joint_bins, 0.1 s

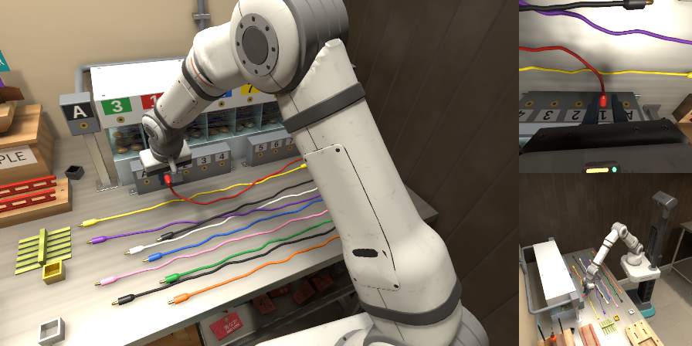R joints -30 37 98 -10 26 22, 614 298 77, 31 9 -95, -28 96 0, 21. Torso joints 508. Base. Camera -1 259 615, 71 -25 -65, -28 -96 7

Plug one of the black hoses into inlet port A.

128 125 132 141 131 95 49 128 128 128 128
